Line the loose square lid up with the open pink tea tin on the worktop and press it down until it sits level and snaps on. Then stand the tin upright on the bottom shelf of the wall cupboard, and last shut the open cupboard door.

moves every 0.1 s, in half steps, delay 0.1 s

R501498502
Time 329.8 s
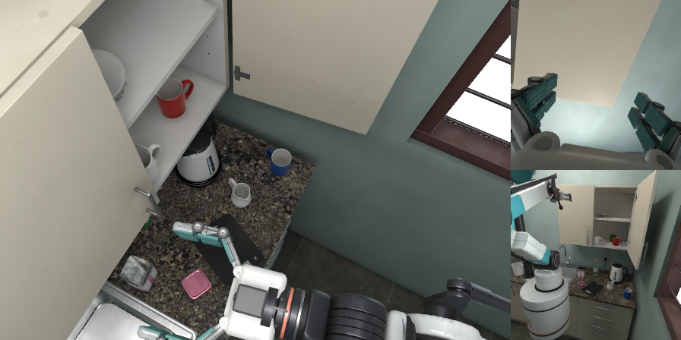C563 R475638281403507525476510403120e648664236

R501502502502500499500
R502510504506500495500
R502522510513502490500
R504536518520502486500
R503548521525502482500
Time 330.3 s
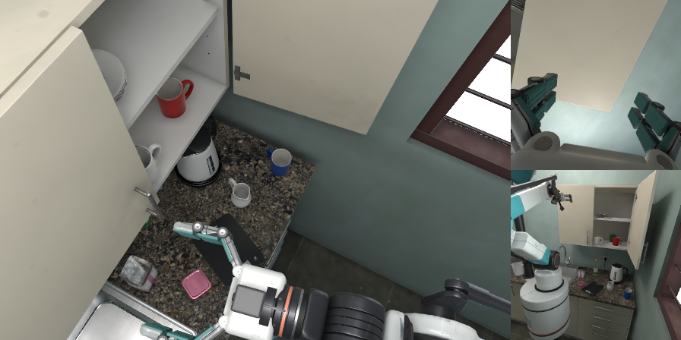C563 R475642283404510526476519405120e648664235

R502552523528502479500
R503554525527500477500
R503554525527500477500
R502554523527500477500
R502554523527498477500
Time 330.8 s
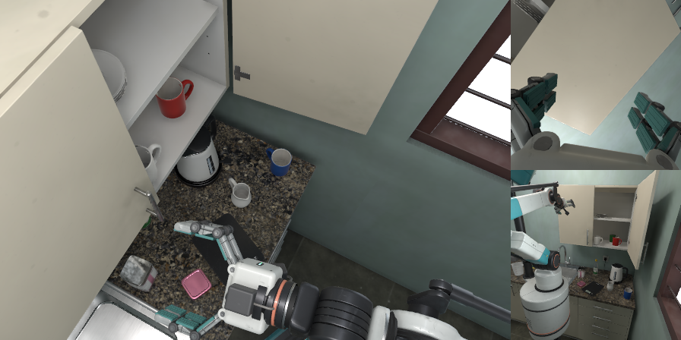C563 R476657289407522531482548414120e646664230

R501556526526498475500
R500556524524498476500
R501556522524496476500
R502556523523494474500
R502554523523494474500
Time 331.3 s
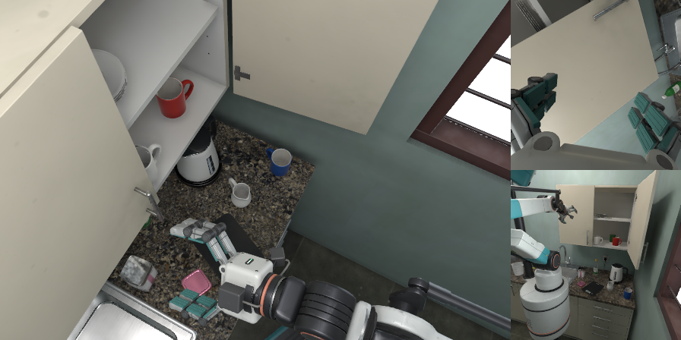C563 R475673295413534535499570429120e643661227

R500554520524494476500
R500556520524492476500
R500558520523492474500
R500558520522490472500
R500556520521490473500
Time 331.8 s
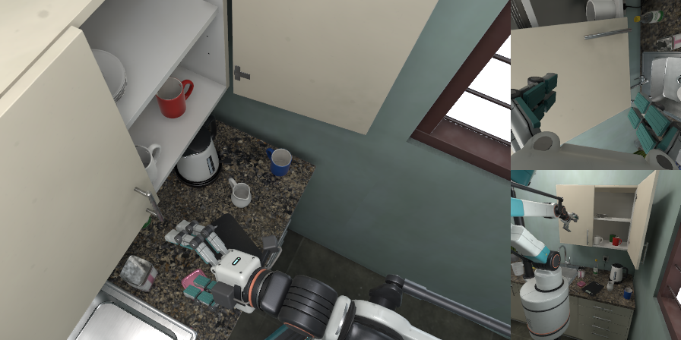C563 R475690300420546538522582448120e637655227

R499556518521490475500
R499556518521488475500
R499556516519486474500
R497556517519486474500
R499554516519486474500
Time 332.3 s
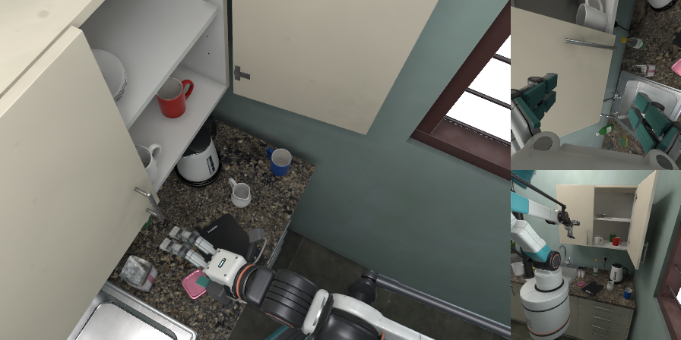C563 R474706305428557539548582469120e628648229

R499550516517486475500
R499540512511490482500
R501526506508494488500
R503512503505496491500
hold
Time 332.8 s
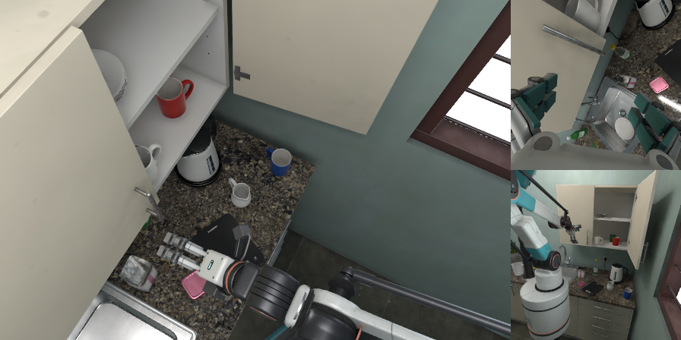C563 R473718308434564540564575485120e618640234

hold
hold
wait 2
R504496498
hold
R504496500
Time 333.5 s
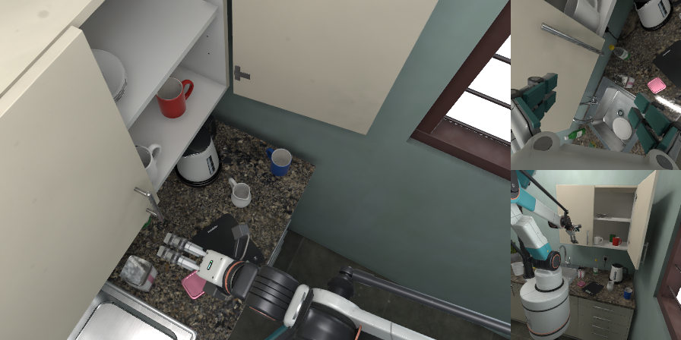C563 R473717308435565540565574486120e617640234

hold
hold
R503506501502498499482
R502518504506494493500
R497532508509490487500
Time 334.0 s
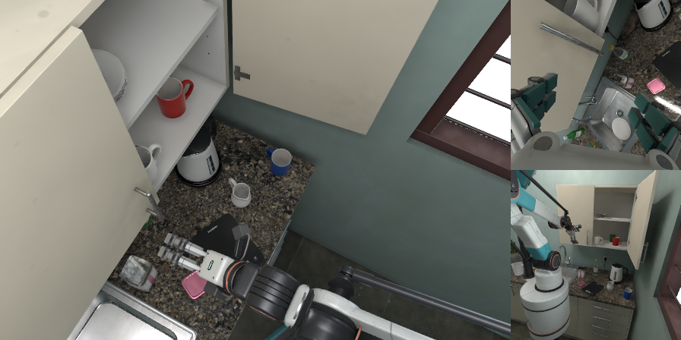C563 R473719309435565540566574487120e617640234

R496546511513486481500
R494554511515484475500
R494556511514482474500
R497554512514480474500
R497554512515480475500
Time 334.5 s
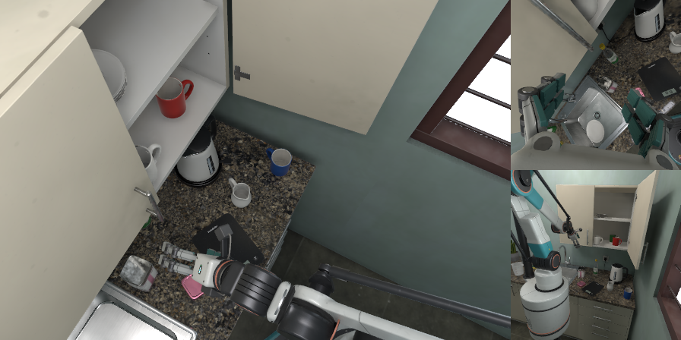C563 R471733312443572540580559508102e603633241

R496554511512480474500
R496554511512480474500
R496556511512480474500
R496554511511480475500
R495554509511478475500
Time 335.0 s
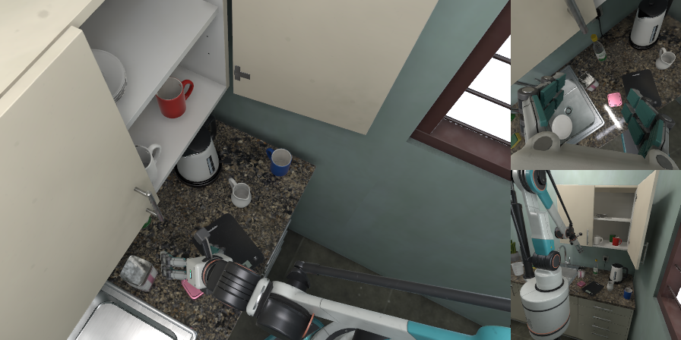C563 R469749315453579539588536531102e581627251

R497554508510478473500
R497554508510478473500
R495552509508478474500
R494550507507478477500
R495544504506480480500
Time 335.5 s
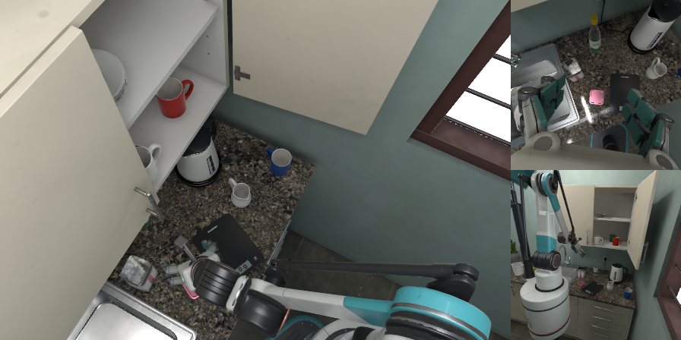C563 R467765318465585538584511553102e558628262

R497532503504486485500
R501518502502492490500
R503506501502496495500
hold
R504496498
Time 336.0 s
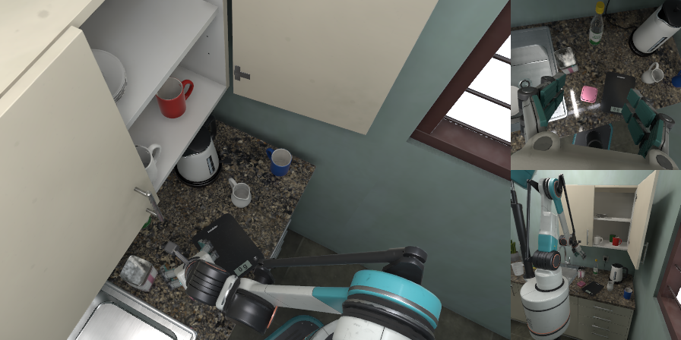C563 R466772319470587538579500561102e546630267

hold
hold
R503502501
R503510501e498512501
R504518498e502522499
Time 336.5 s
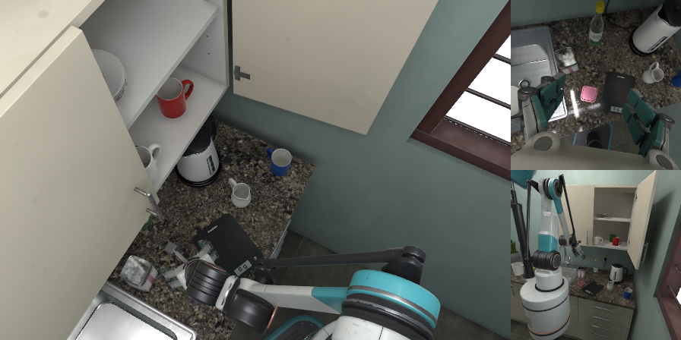C563 R466773319470587538579500561102e546630267

R504524498e505530497
R504530500e502536499
R504540500e495542503
R504546498e487546506
R502546499e491546504
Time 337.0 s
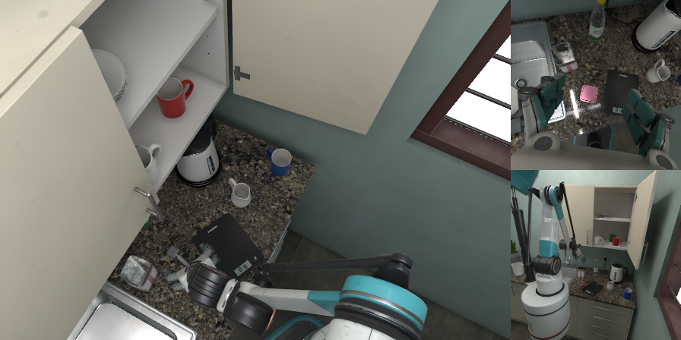C563 R466783319470587538579500561102e545639268

R504542500e493544503
R504538500e498542501
R504536498e500542500
R504540498e496544502
R504542500e495544503
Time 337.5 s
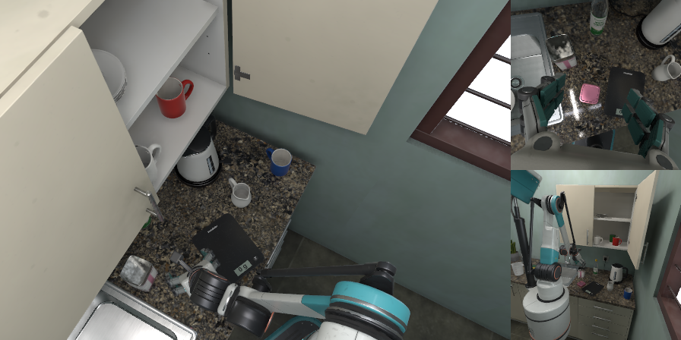C563 R466795319470588538579500561102e545651268

R503538501e498542501
R502538499e498542501
R504540498e496542502
R504538498e496540502
R503534501e498538501
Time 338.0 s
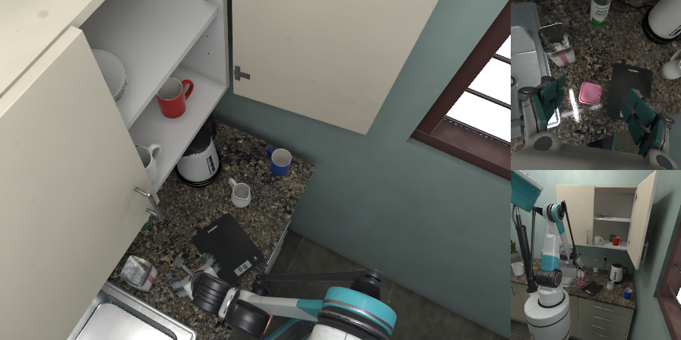C563 R466807318470587538579500561102e544663268

R503534501e500538500
R504534498e500538500
R504534498e502538499
R503534501e502538499
R503532501e502538499
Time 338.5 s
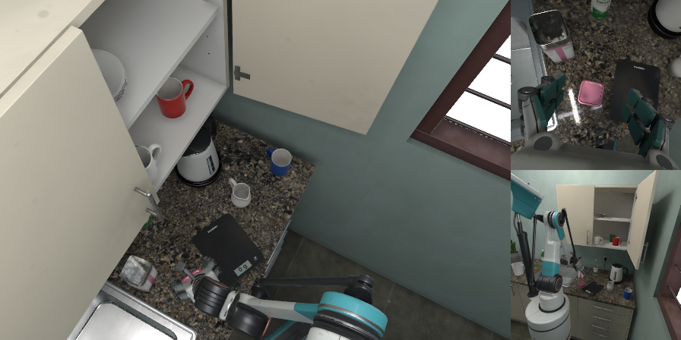C563 R466818319470587538579500561102e544673268

R504534498e502540499
R504540498e498542501
R504538498e498540501
R503534501e502538499
R503534501e500538500
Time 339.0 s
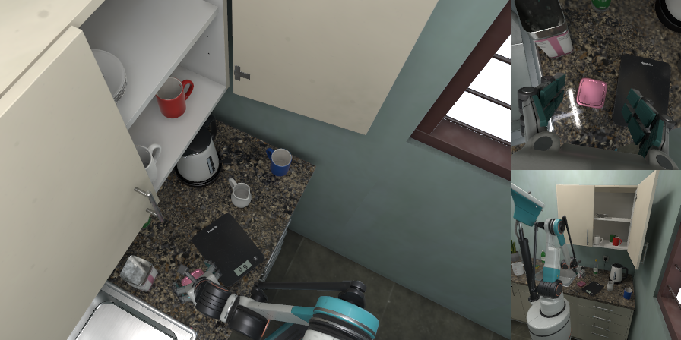C563 R466829319470587538579500561102e544684268

R502532499e502538499
R504536498e500540500
R504538498e498542501
R503536501e500542500
R503530501e507540497
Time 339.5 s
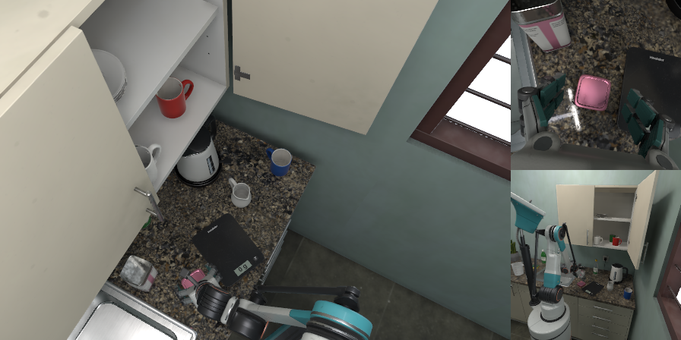C563 R466839319470588538579500561102e544695268

R504524498e511534495
R504516498e505522497
R502506499e498510501
hold
hold
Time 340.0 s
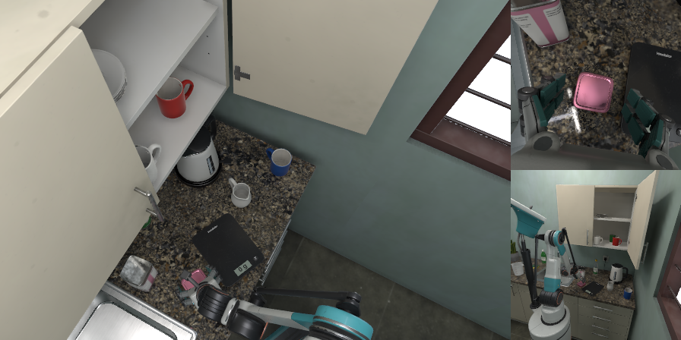C563 R466844319470588538579500561102e547703267

R500510504
R497524508
R493538510
R492548510
R495542509
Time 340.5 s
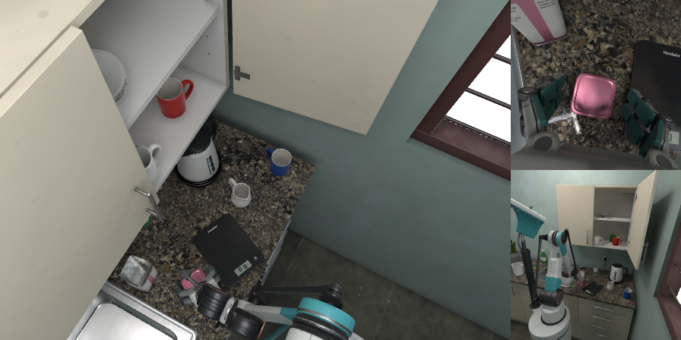C563 R464851320470587538579500561102e539705271

R498526505
R503510501
hold
hold
hold
